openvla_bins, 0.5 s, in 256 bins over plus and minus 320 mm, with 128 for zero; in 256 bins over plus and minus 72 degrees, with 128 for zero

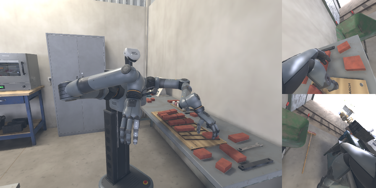R -25 155 579, -2 97 22, -14 22 -97, 96, tips 17 -13 122, 29 106 123, 6 107 125, -18 107 121. L 397 242 882, -1 97 23, -75 -16 64, 70, tips 17 -4 124, 28 -90 125, 6 -91 125, -13 -40 66. Base. Camera 530, 1 -98 -22

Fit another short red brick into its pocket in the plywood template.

128 128 128 128 128 128 255 128 128 128 128 128 128 128 128 128 128 128 128 110 145 108 127 178 139 187 128 128 128 128 128 128 128 128 128 128 128 128 128 128 128
